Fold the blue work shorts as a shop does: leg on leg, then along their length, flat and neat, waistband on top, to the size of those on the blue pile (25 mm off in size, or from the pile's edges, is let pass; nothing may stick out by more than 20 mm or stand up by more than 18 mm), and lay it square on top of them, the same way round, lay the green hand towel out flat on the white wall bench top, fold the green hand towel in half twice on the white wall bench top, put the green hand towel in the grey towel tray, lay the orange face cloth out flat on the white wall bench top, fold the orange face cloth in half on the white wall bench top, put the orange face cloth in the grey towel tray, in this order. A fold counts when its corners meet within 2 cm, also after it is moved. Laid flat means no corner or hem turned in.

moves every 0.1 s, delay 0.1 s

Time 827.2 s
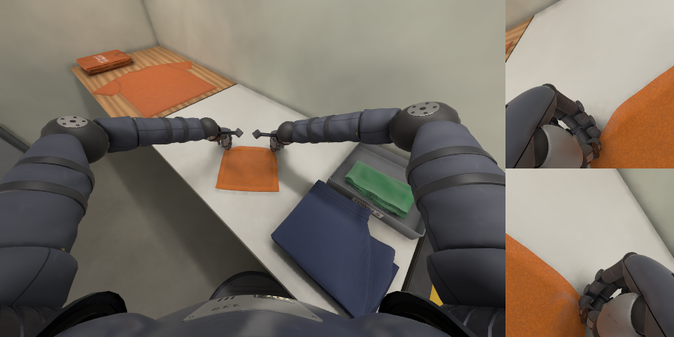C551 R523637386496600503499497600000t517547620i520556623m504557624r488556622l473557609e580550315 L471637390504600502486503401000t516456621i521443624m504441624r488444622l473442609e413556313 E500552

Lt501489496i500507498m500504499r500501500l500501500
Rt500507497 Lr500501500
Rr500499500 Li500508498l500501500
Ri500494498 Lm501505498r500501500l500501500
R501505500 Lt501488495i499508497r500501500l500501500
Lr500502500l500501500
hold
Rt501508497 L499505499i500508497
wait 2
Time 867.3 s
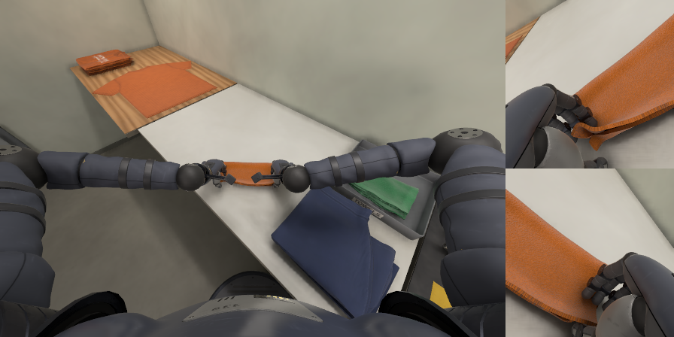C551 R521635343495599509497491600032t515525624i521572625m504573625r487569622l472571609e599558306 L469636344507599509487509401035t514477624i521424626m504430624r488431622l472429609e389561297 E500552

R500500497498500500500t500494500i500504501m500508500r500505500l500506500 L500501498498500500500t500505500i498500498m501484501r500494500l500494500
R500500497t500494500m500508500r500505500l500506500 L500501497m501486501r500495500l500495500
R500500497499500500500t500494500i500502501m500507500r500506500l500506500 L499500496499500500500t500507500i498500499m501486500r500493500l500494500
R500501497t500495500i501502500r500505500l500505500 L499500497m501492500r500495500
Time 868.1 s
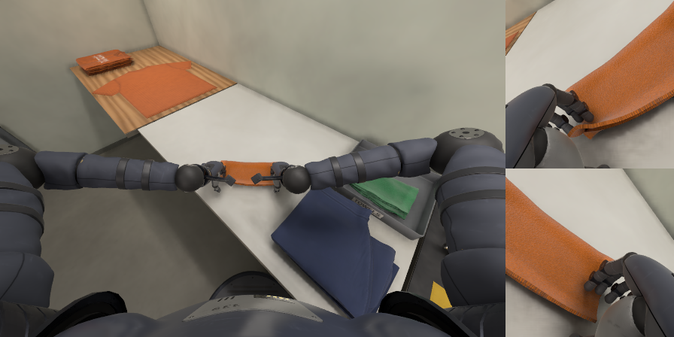C551 R521635340495600506497494600057t515513624i522582626m505587625r487582622l472583609e599558306 L468636341506600506487507401059t515487624i520417625m505408625r487419622l472417609e388560296 E500552

Rm500498501 Li501501501m499506501
Rm500497500 Li501502501m499507501
Ri500499500m500496500 Lm499507500
Rm499496500 Lm500507499
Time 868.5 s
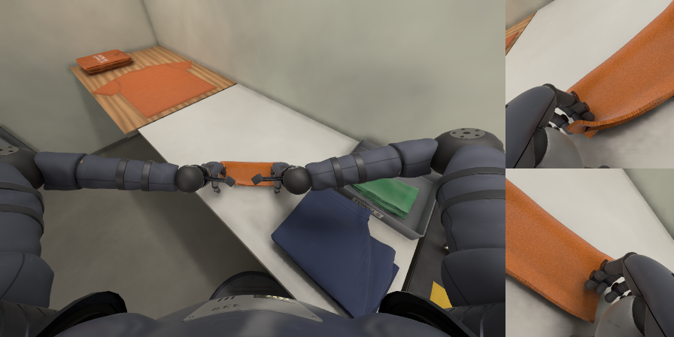C551 R521635340495600506497494600057t515512624i521583626m504585625r487582622l472583609e599558306 L468636341506600506486507401056t515487624i521418626m504414626r487419622l472416609e388561296 E500552

Ri499498499m499496500 Lm500506499
hold
Rm500498500 Lm500504500
hold
Ri500500501
R500499499502500500500 L500499499502500500500
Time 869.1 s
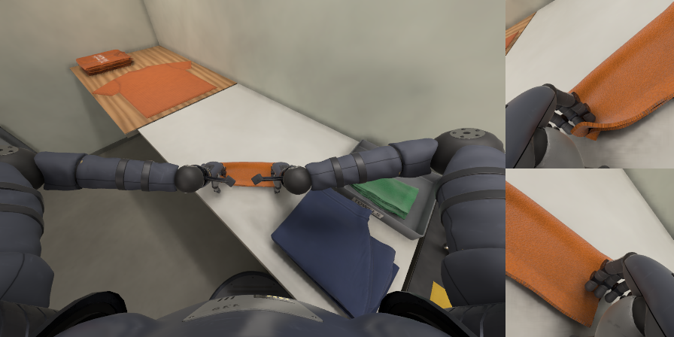C551 R521635340495600506497494600054t515512624i520581625m504581625r487582622l472583609e599558306 L468636341506600506486507401052t515487624i521420626m504420625r487419622l472416609e388561296 E500552

R500498498505500500500e498499501 L499498498504500499500
R500497497506500500500e499502500 L499497498506500499500m500501500
R499495497506500500500i500501500m500501500r500501500l500501500 L499496498507500499500t500501500i500499500m500499500r500499500
R500496497506500500500 L500495497507500499500m500498500
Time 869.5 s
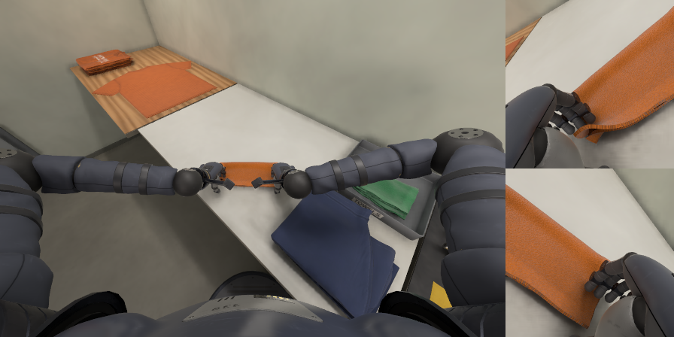C551 R521634339495599513497487599054t515512624i521581626m504581625r487582622l472584609e600559306 L468635340507599513486514402052t515487624i521419626m504421625r487419622l472416609e386562294 E500552

R500496497507500501500 L501495497506500499500m500497500l500499500
R500495497507500501500 L501495497506500499500
R500495497507500500500t500499500m500501500 L500495497507500499500i500499500
R500495497506500500500 L499495497507500499500
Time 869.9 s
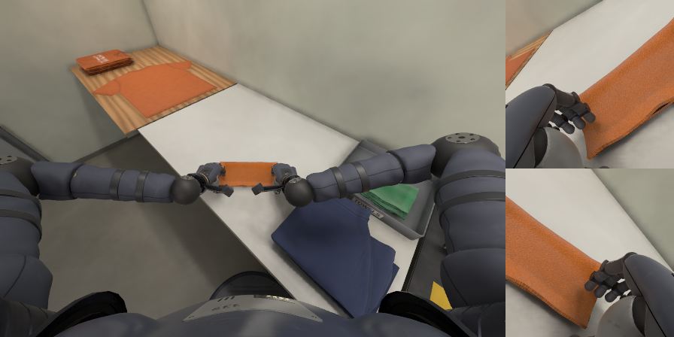C551 R521632339494597523497477597055t515512624i521582626m504582625r487583622l472585609e600561305 L468632339509597522487523404054t514488624i521419626m504418625r487418622l472415609e385565292 E500552

R500495496506500500500e498500501 L499495496506500500500e498502498
R500496497504500500500 L500496497504500500500e500499500
hold
hold
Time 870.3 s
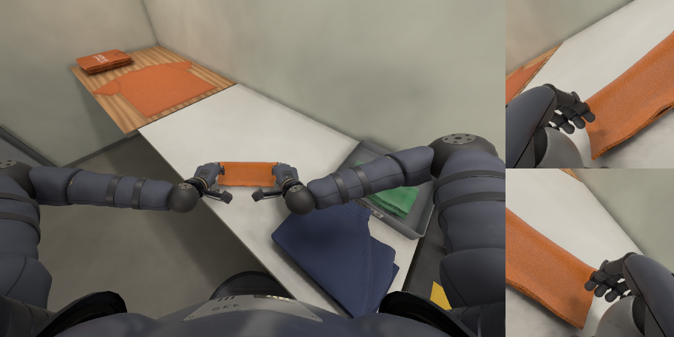C551 R521630338494595530497470595056t515511624i521582626m504582625r487583622l472585609e599561305 L468631338509595530487531406055t514488624i521418626m504418625r487418622l472415609e385565292 E500552

hold
R500494505497500500500 L502495506497499500500
R500489509495500500500t500502500i500499500 L504490512494498500500i500501500
R501492513493500500500t500501500m500499500 L504491515493499501500
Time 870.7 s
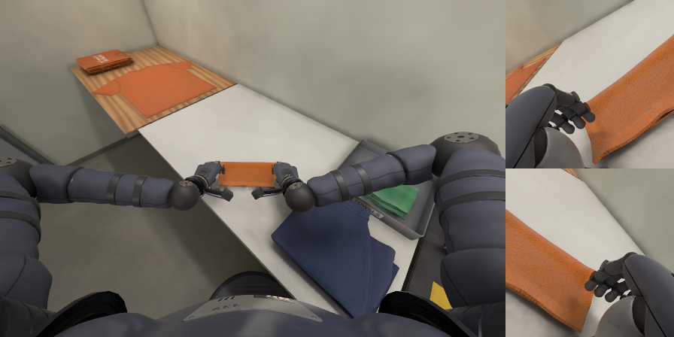C551 R521628340494596526497473596056t515511624i521582626m504582625r487583622l472585609e600559305 L469629341509596526488527404055t514488624i521418626m504418625r487418622l472415609e386563294 E500552

R501498515492500499500t500502500r500499500l500499500 L503496515492499501500t501499500i500500499l501501500
R500499518492500500500t499500500 L501499517492500501500t501500500i500501500m500501500
R499499519492500500500t500501500 L500500520492500501500t500499500m500501500r500501500
R500499520492500500500t500500501e495489504 L499500521492500501500e509488509
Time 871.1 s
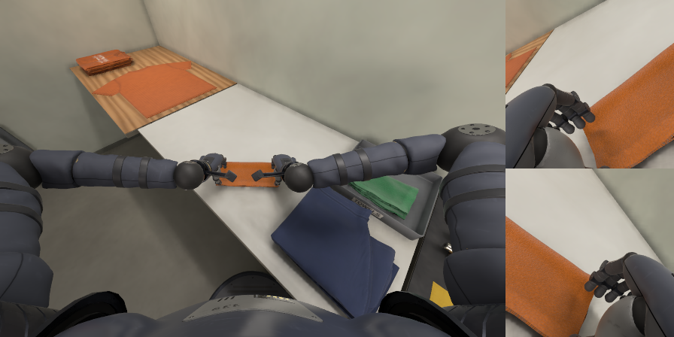C551 R521628346495599514497485599054t515513624i521581626m504582625r487582622l472583609e600555306 L470628348507599514488515402054t515488624i521419625m504419625r487418622l473416609e389559297 E500552

R499500521493500500500t500501500 L500500520493500501500t500499500e509489509
R500501520493500500500t501500500m500499500 L499500520493500501500e510489509
R500501519493500500500t500500499 L500501520493500501500e510491509
R500503519493500500500 L500503519493500501500
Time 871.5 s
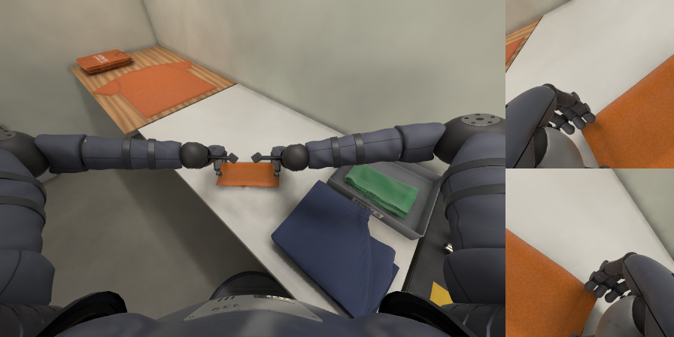C551 R521628355495600503497497600053t515513624i521581626m504581625r487582622l472583609e597551307 L469628356505600503488504401053t515487624i521419626m504419625r487419622l473416609e393553301 E500552

R500504520494500500500t500501500r500499500l500499500 L500504519494500501500t500499500i500501500l500501500
R500508519494500499500t500500501i500499500 L500507518495500500500m500501500
R500510516495500500500 L500509516495500500500
R500506509497500500500 L500507510
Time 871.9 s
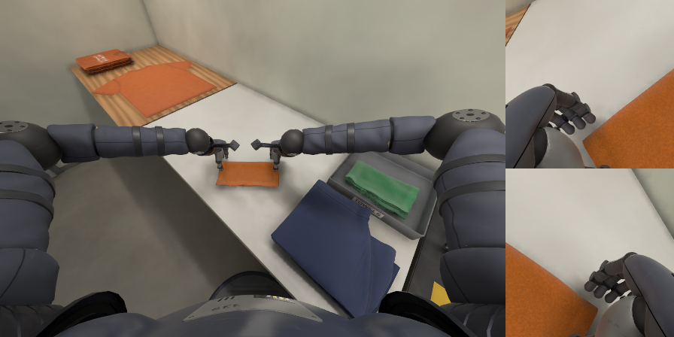C551 R521631362495600494497506600053t515513625i520581626m504581625r487581622l472582609e593551310 L469631363505600494488495401051t515486624i521420626m504420625r487419622l473417609e398553304 E500552

hold
Rt500500499 L500500499500500500500
hold
hold
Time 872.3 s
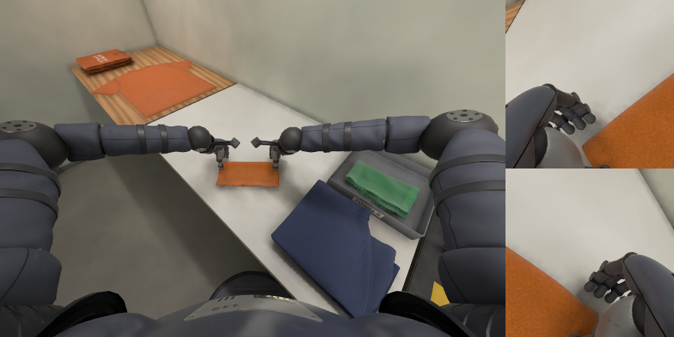C551 R521631363495600493497507600053t515513624i520580626m504581625r487581622l472582609e593551310 L469631364505600493488494401051t515486624i521420626m504420625r487419622l473417609e398554305 E500552

R502504501 L500504500
R502508501 L500508500
R502509500 L500508500
R500508499e498500501 L500507500
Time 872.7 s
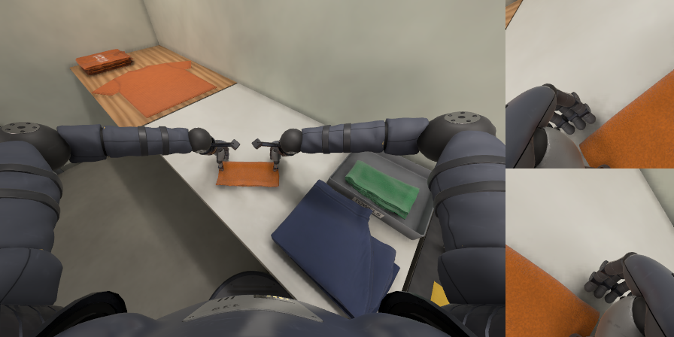C551 R522634363495600493497507600053t515513624i520580626m504581625r487581622l472582609e593553310 L469634364505600493488494401051t515486624i521420626m504420625r487419622l473417609e398555305 E500552

R500506500e498499501 L500506500
R500504500e498501501 L500505499
R500504500e500502500 L500504499
R500503500e500501500 Lt500501500
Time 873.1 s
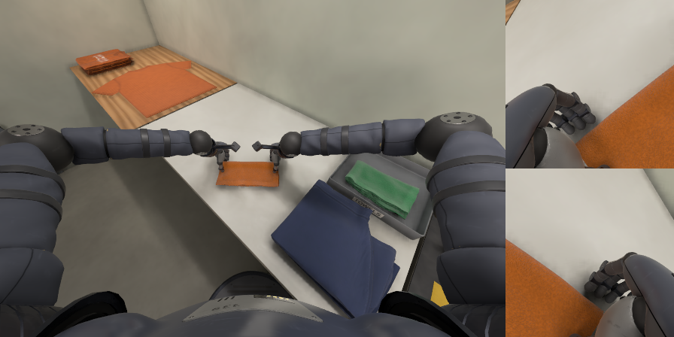C551 R522635363495600493497506600053t515513624i520580626m504581625r487581622l472582609e592553310 L469635364505600493488494401051t515486624i521420626m504420625r487419622l473417609e399556305 E500552

Rt500501501e499503500 L499503500
hold
hold
hold
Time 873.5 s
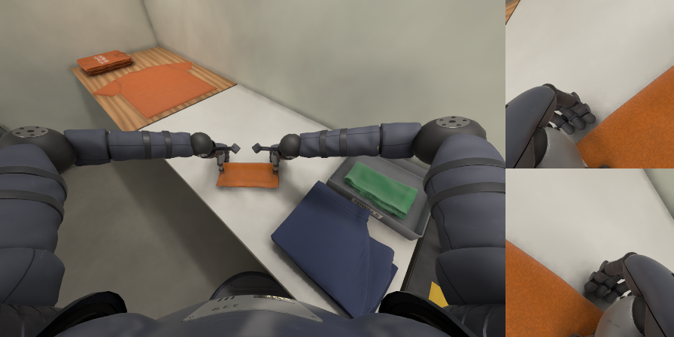C551 R521637364495600493497507600052t515513625i520580626m504581625r487581622l472582609e592555310 L469637365505600493488494401051t515487624i521420626m504420625r487419622l473417609e399557306 E500552

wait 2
R500503498499500500500t500503500i500498500m500499500r500494500l500495500 L500503498t500497500i500502500r500507500l500506500
R500503497t501512498i500494499m500497499 L499504497499500501500t501489499i500506499m500502500
R500503497t502523495i500488498m500493499l500495500 L499504497t502478496i500512498m500506499
R501503497499500500500t502526494i500486498m500492499r500497500l500497500 L499503497499499500500t502475495i500513498m500508499r500503500l500503500
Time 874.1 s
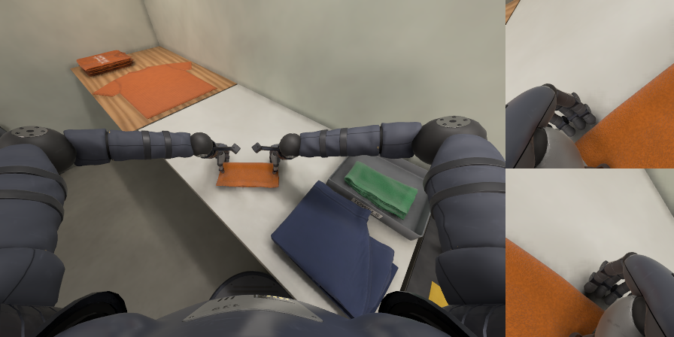C551 R521637363495600492497507600045t515518624i520577625m504579625r487576622l472578609e592555310 L469637364504600493488493401045t515482624i521424625m504420625r487424622l473423609e399557306 E500552

R501502498t502529491i500484497m501490498r500495500l500495500 L499503497t502471491i500516497m500511498r500504500l500504500
R501502498499500500500t502523492i500485497m501489498r500493500l500493500 L499503498499500500500t502476491i500515496m500511498r500506500l500507500
R501501498t501514496m500491499r500492500l500492500 L499502498t501485495i500511497m500509499r500507500l500507500
R500500497499500500500t501505499i500492499m500494500r500493500l501493500 L499501497498500500500t500493499i499509498m500506500r500507500l500507500
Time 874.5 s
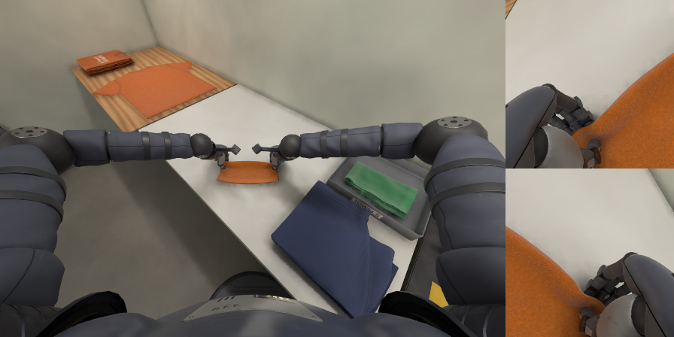C551 R522638361495599491496509600006t517544618i521563623m505567623r487570622l472572609e593555310 L469638363504600492488492401007t517457618i521437623m504433623r487430622l473428609e399557305 E500552

R500500497t500502501i500493499m500497501r500494500l501494500 L499501497t500497500i499508499r500506500l500506500
R500501498499500500500t500498502i500494500r500494500l500495500 L499501497t499501502i500506500m500502501r500506500l500505500
R500501499t499495503i500496500m500499501l500496500 L499502498499500501500t499504503i500505500l500504500
R500501499t499494503i500497500r500496500l500496500 L500502499t499506503i500503500r500504500l500503500
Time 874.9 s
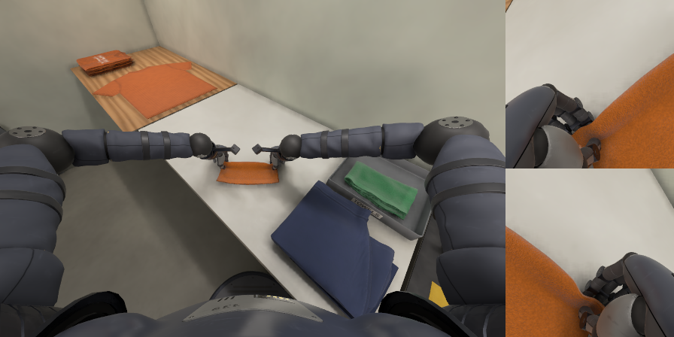C551 R522637361495599490497510599005t517543620i521563625m504563624r487562622l472564609e593555310 L469637362504599490488491401006t517458620i521437625m504435624r487437622l472435609e398557305 E500552

Rt499493503m500499501r500497500l500497500 Lt499506502r500503500l500503500
Rt499494502l500497500 Lt499506502m500501500
Rt499494502i500499500r500498500 Lt499506502i500501500l500502500
Lt499506502r500501500
Rt499495502l500499500
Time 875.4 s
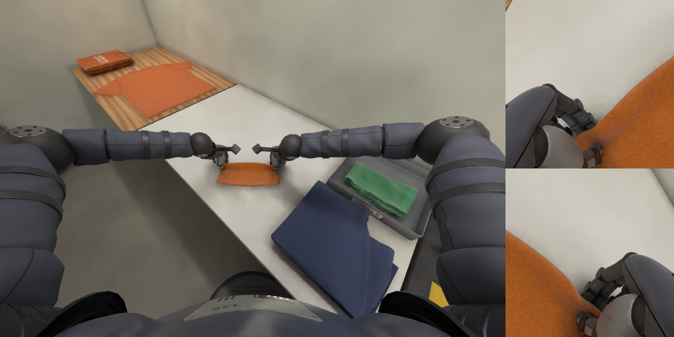C551 R522637360495599490497510599011t516536623i521562625m504562625r487557622l472559609e593555310 L469637362504599490489490401012t516464623i521438625m504436625r487441622l472440609e399556305 E500552

Rr500499500 Lt499505502
hold
Lt499503501
Rt499496501r500501500l500501500 Lt500497499i500504499m500502500
Rr500504500l500504500 Lt500492498i500506499m500503500
Rt499495501i500501500r500506500l500505500 Li500506498m500503499
Rt499499501i500497500m500497500r500502500l500502500 Lt501489497i500507498m500504499r500501500l500501500
Rt500507498i500495498m500498499r500497500l500497500 L499503500t502480491i499513495m501507497r500502500l500502500
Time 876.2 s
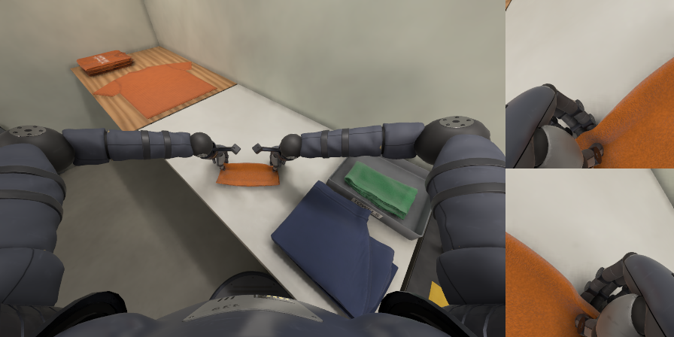C551 R522637361495599490497510599012t516535623i521562625m504562625r487562622l472563609e593555310 L469637362504599490488490401007t516461622i521440625m504438624r487442622l472440609e399556305 E500552

Rt502519493i499489496m500495498 Lt502477489i499515494m501508497
Rt503527488i499485494m500493497r500496500l500496500 Lt502478490
Rt503526488i499485495 Lt502477489i499516494m500507498
Rt504527487i499484494m500494498 Lt503475487i499517493m500508497r500501500l500501500
Rt504527486r500499500 Lt503474487i499518493
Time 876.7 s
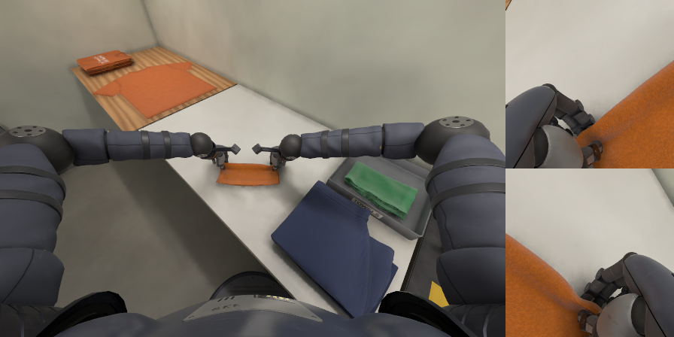C551 R521637360495599490497510599003t515541622i521559625m504558624r487557622l472558609e593555310 L469637362504599490488490401003t516459622i520440625m504441624r488444622l472442609e399557305 E500552

Rt504528485i499482493m500493497r500498500l500499500 Li500519493m500508497r500501500l500501500
Rt504528485m500492497l500498500 Lr500501500l500501500
Lt504473486m500509496r500501500l500501500
Ri500481493r500499500 Li500520492r500502500l500502500
Rt504529485m501492497r500499500 Li499520492m501509496
Rl500499500
